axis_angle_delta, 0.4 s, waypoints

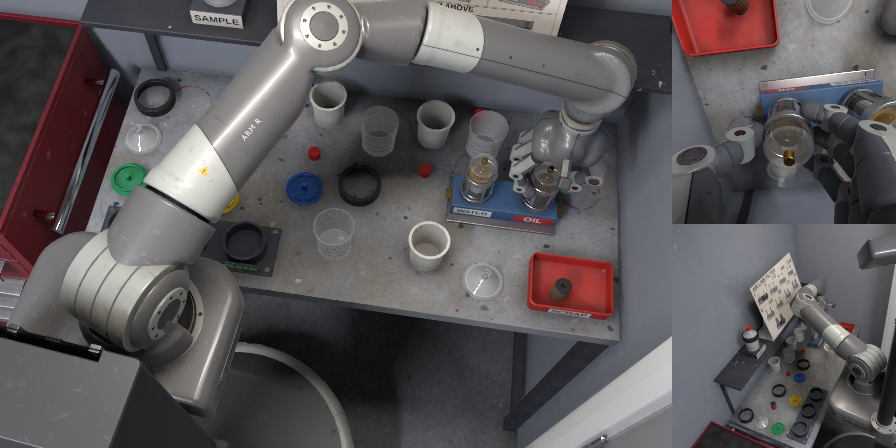R 505 -520 118, 0 0 -100, 7 100 0, 49, tips 0 -32 175, 30 25 176, 0 40 178, -30 25 177. Base. Camera -183 -330 1199, 43 12 -90, 24 -97 -1

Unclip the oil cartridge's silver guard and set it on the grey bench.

position: 0.0 0.0 5.5; rotation: -0.96 -0.12 0.26 0.2; gripper: 3.4; thumb: 0.0 2.9 -1.1; index: 0.0 -1.0 -0.3; middle: 0.0 -2.7 -0.6; ring: 0.0 -1.1 -0.3
base: 0.0 0.0 0.0
